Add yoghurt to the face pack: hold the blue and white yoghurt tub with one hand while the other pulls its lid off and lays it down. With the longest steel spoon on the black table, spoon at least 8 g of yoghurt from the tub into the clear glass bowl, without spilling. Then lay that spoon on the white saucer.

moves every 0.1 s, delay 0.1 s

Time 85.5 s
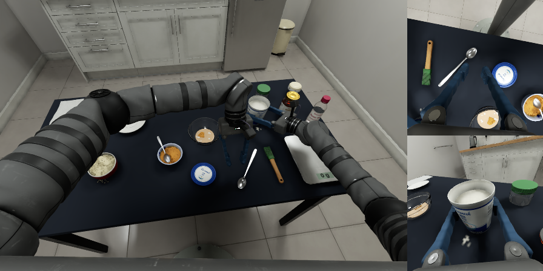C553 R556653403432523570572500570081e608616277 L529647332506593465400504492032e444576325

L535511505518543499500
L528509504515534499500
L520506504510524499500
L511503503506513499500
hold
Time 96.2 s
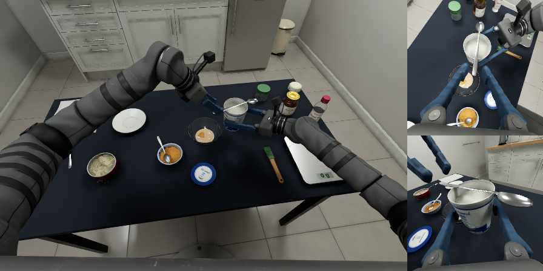C553 R526637381416523549551500586081e617610274 L511617370553581524541500409034e408591314

L509519504
L507514502
L503509501
hold
hold
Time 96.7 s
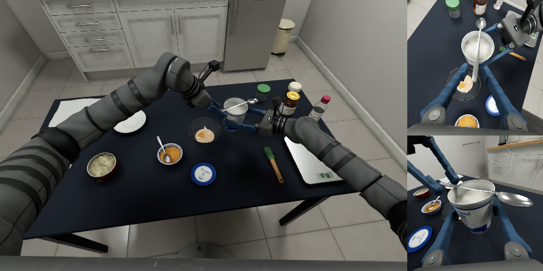C553 R526637381416523549551500586081e617610274 L515624372554581524541500409034e411594313

hold
L500500500500500500466
hold
hold
hold
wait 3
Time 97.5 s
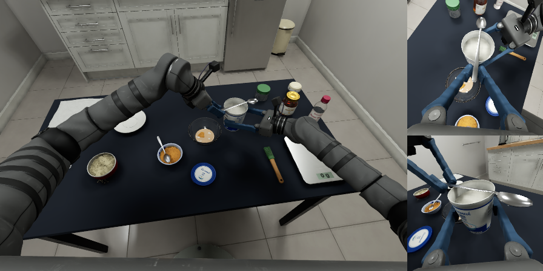C553 R526637381416523549551500586081e617610274 L515625372553581524541500409011e411594313

hold
L500499500
L500497500
L499492499
L496487498
L494484498
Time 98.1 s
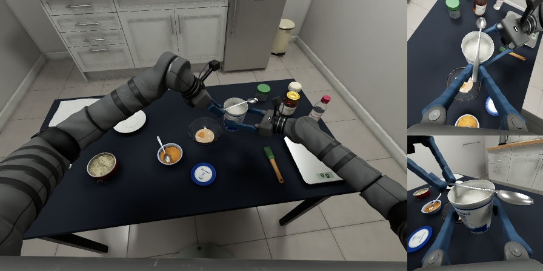C553 R527637381416523549551500586081e617610274 L514623372553581525541500409011e411593313

L493485497
L495489498
hold
hold
hold
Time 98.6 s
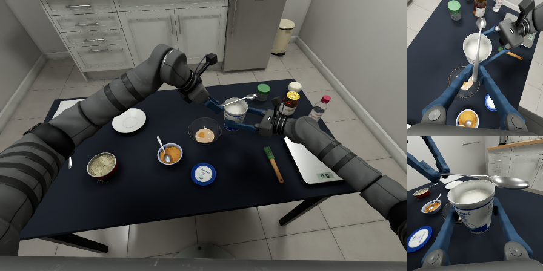C553 R527637381416523549551500586081e617610274 L512618371553581524541500409011e409591314

hold
L494499499500502500500
L486499499500503499500
L472499499500506499500
L461500499500508498500
R500500500501500498500 L452500499501510498500e464500481
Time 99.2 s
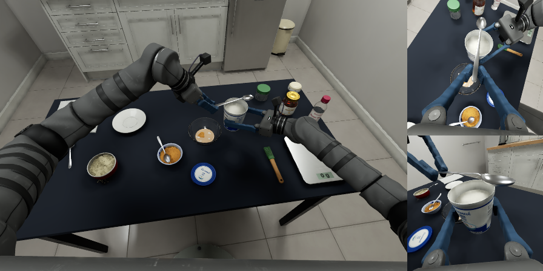C553 R527637381416523549551500586081e617610274 L507618371555581522537500407011e405590313

R499500500501500496500 L448500498500511497500
R499501500502500493500 L446500498500511498500
R499502500502500490500 L447500499500511498500
R498504499502500487500 L451502498500509499500
R498503499502500486500 L457503498500508500500
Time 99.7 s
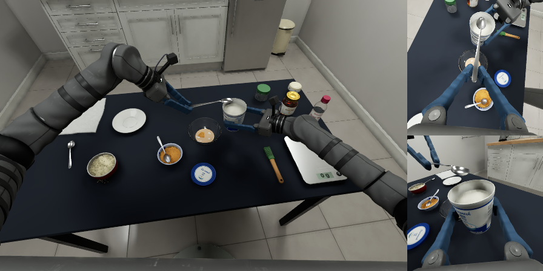C553 R526638381419530550551494586081e619607275 L484618370560579513522500402011e390589304

R499503499502500486500 L466506498500505503500
R500503499502500486500 L474509498499503505500
R499503500502500486500 L481510497499501506500
R499503500502500487500e505479514 L484510497499500506500
R499502500502500490500 L488508498499500505500
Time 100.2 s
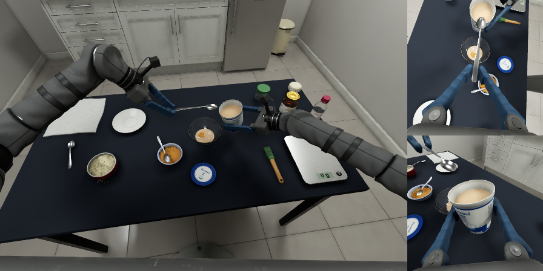C553 R525640380428546551548479585081e624595283 L471622369557582509516500401011e381585300

R500501500501500493500 L492506499499500504500
hold
R500500499500500498500 L498501500
hold
hold
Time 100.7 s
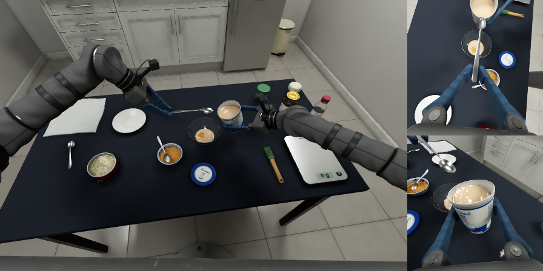C553 R525641380431550552546476585081e624593284 L469623369554584509516500401011e381584300

hold
hold
hold
hold
hold
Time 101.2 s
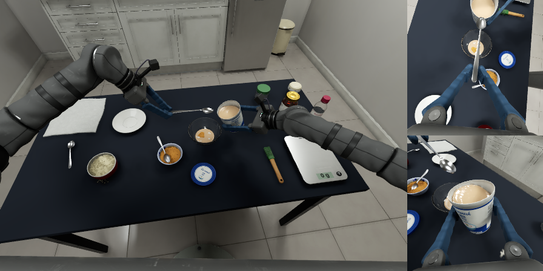C553 R525641380431550552546475585081e624593284 L469623369554584509516500401011e381584300

hold
hold
hold
hold
hold
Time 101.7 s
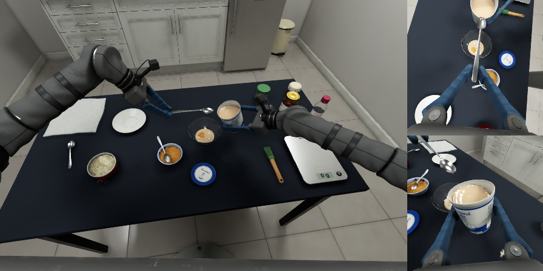C553 R525641380431550552546475585081e624593284 L469623369554584509516500401011e381584300

hold
hold
hold
hold
hold
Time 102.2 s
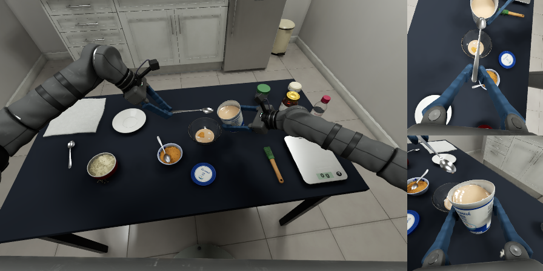C553 R525641380431550552546475585081e624593284 L469623369554584509516500401011e381584300

hold
hold
hold
hold
hold
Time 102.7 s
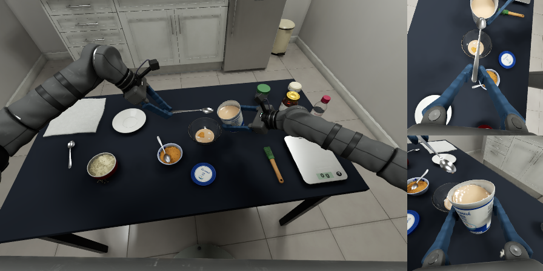C553 R525641380431550552546475585081e624593284 L469623369554584509516500401011e381584300

hold
hold
hold
hold
hold
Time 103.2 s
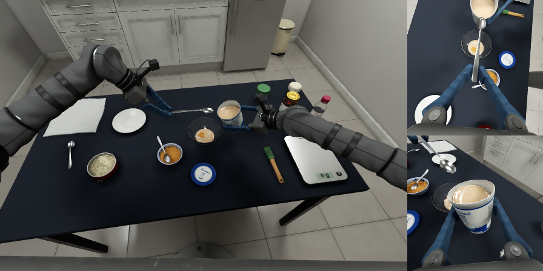C553 R525641380431550552546475585081e624593284 L469623369554584509516500401011e381584300

hold
hold
hold
hold
hold
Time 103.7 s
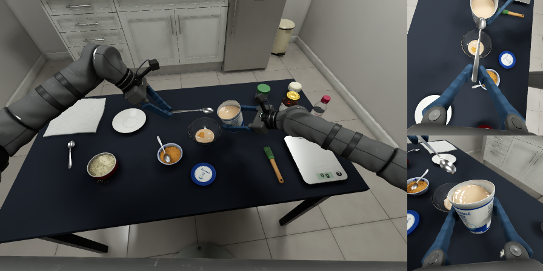C553 R525641380431550552546475585081e624593284 L469623369554584509516500401011e381584300

hold
hold
hold
hold
hold
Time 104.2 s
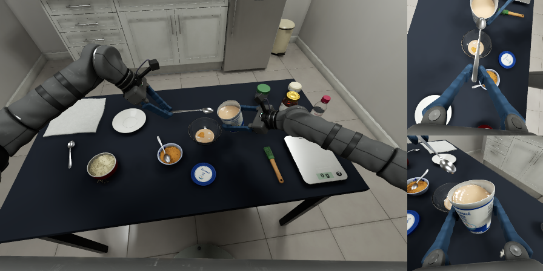C553 R525641380431550552546475585081e624593284 L469623369554584509516500401011e381584300

hold
hold
hold
hold
hold
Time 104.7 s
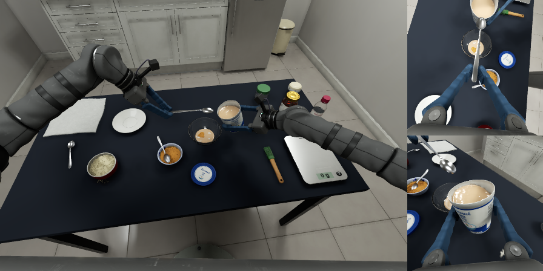C553 R525641380431550552546475585081e624593284 L469623369554584509516500401011e381584300

hold
hold
hold
hold
hold
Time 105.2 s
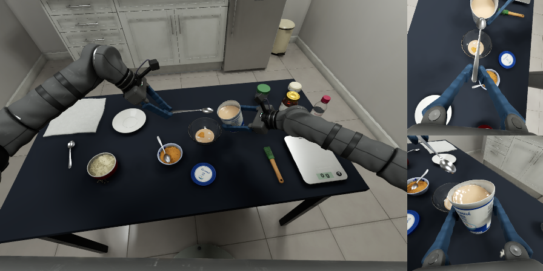C553 R525641380431550552546475585081e624593284 L469623369554584509516500401011e381584300

hold
hold
hold
hold
hold
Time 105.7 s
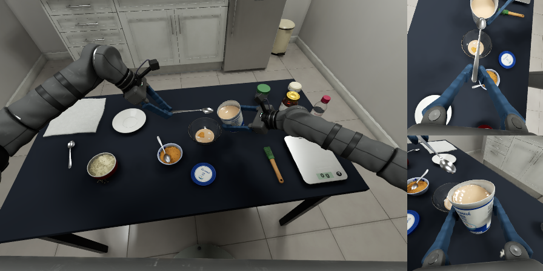C553 R525641380431550552546475585081e624593284 L469623369554584509516500401011e381584300

hold
hold
hold
hold
hold
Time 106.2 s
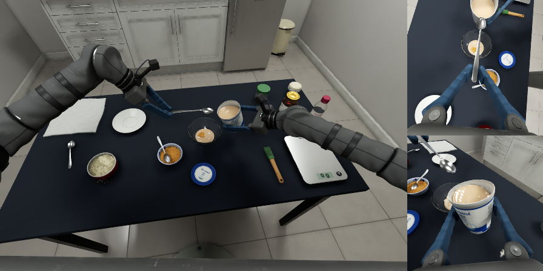C553 R525641380431550552546475585081e624593284 L469623369554584509516500401011e381584300

hold
hold
hold
hold
hold
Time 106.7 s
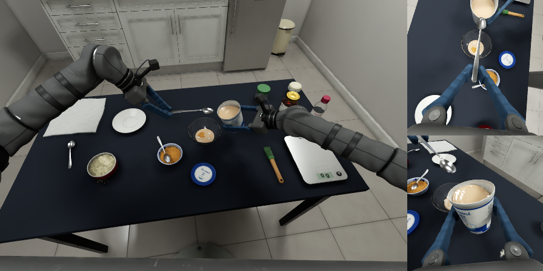C553 R525641380431550552546475585081e624593284 L469623369554584509516500401011e381584300

hold
hold
hold
hold
hold
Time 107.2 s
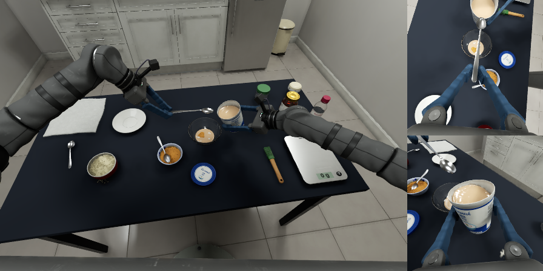C553 R525641380431550552546475585081e624593284 L469623369554584509516500401011e381584300

hold
hold
hold
hold
hold
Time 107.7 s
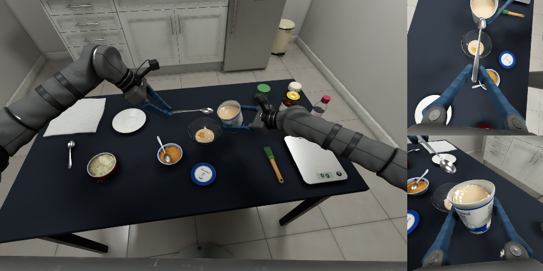C553 R525641380431550552546475585081e624593284 L469623369554584509516500401011e381584300

hold
hold
hold
hold
hold
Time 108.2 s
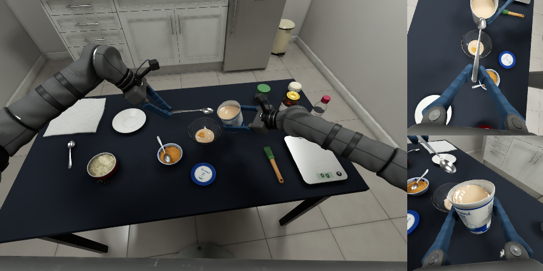C553 R525641380431550552546475585081e624593284 L469623369554584509516500401011e381584300

hold
hold
hold
hold
hold
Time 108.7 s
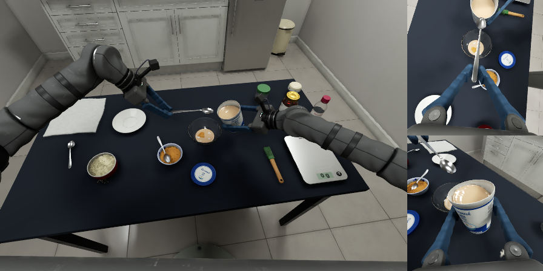C553 R525641380431550552546475585081e624593284 L469623369554584509516500401011e381584300

hold
hold
hold
hold
hold
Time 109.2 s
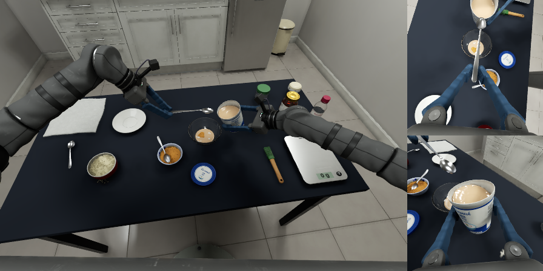C553 R525641380431550552546475585081e624593284 L469623369554584509516500401011e381584300

hold
hold
hold
hold
hold
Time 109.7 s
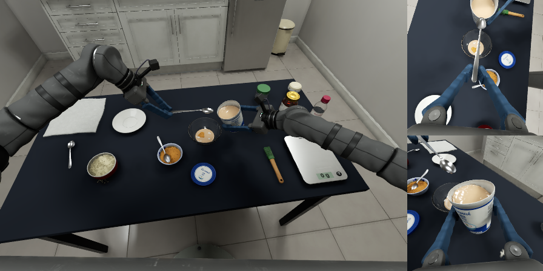C553 R525641380431550552546475585081e624593284 L469623369554584509516500401011e381584300

hold
hold
hold
hold
L505499501500500501500
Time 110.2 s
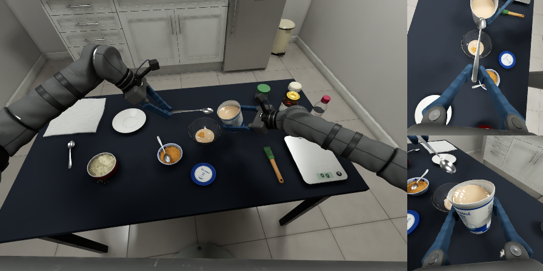C553 R525641380431550552546475585081e624593284 L469623369554584509516500401011e381584300

L512498502500500502500
L523497503500500504500
L531496504499500506500
L537496506499500507500
L539498507499500507500
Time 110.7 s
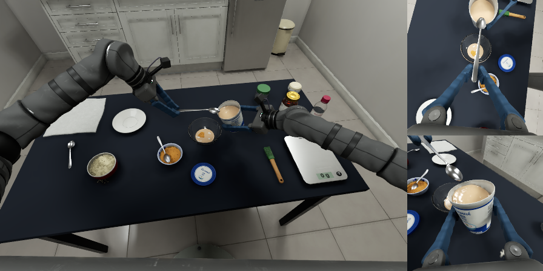C553 R525641380431550552546475585081e624593284 L476622370549587508516500401011e386583305

L536503506499500506500e534498523
L532507505500500505500
L526511504500500503500
L520511503500500502500
L513510502
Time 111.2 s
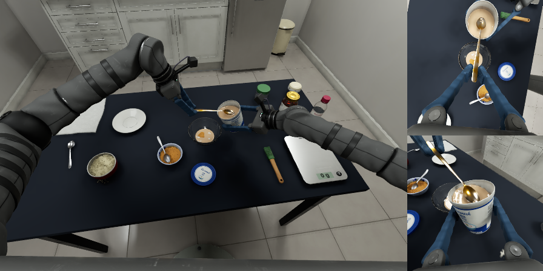C553 R525641380431550552546475585081e624593284 L491625372542591507516500401011e401582315

L507508501
L503505500501500499500
L501504500501500498500
L500503500501500496500
L499503500501500493500
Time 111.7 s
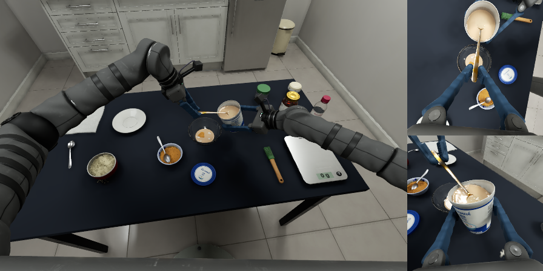C553 R525641380431550552546475585081e624593284 L493628373543590507516500401011e403583315

L499504500501500492500
L499505499501500491500
L499505499501500491500
L497505500502500490500
L494503499502500489500
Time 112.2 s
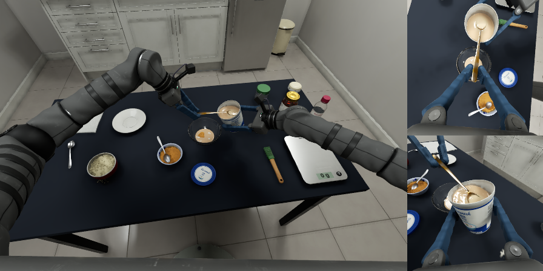C553 R525641380431550552546475585081e624593284 L493629373553584508516500401011e399588311

L490501499502500488500
L482499497502500490500
L475498496501500492500
L469498494
L466499494500500498500
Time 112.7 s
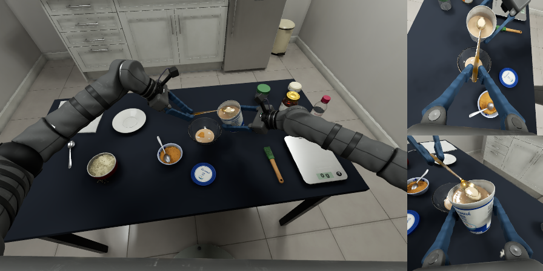C553 R525641380431550552546475585081e624593284 L486630372564576510516500401011e392594303

L465499494
L467499494e480498484
L473499496
L481500497
L490500498
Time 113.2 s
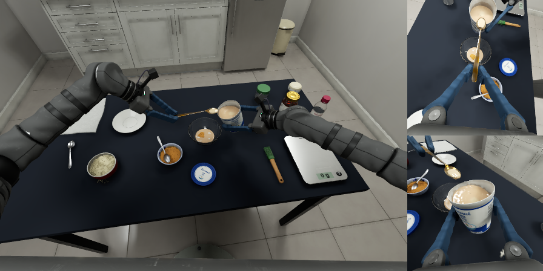C553 R525641380431550552546475585081e624593284 L473629369565575511516500401011e383593295

hold
hold
hold
hold
hold
